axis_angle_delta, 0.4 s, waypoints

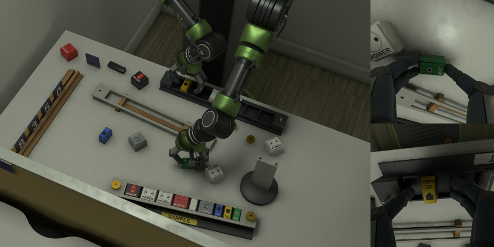R 225 -14 43, 2 2 -100, 11 99 2, 59, tips 0 -39 145, 12 38 146, -12 38 147. L 508 78 36, 0 0 -100, 26 -97 0, 40, tips 0 28 145, 12 -29 147, -12 -29 147. Base. Camera 1329 261 1543, -53 -13 -84, -30 95 4

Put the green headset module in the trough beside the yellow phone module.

right position: 2.0 -1.7 4.5; rotation: -0.02 0.02 1.00 6.3; gripper: 6.4; thumb: 0.0 -0.4 0.0; index: 0.0 0.0 0.0; middle: 0.0 0.1 0.0
left position: -0.1 0.0 1.7; rotation: -0.02 0.14 -0.99 0.3; gripper: 2.5; thumb: 0.0 -1.4 -0.4; index: 0.0 1.4 -0.3; middle: 0.0 1.3 -0.3
base: 0.0 0.0 0.0
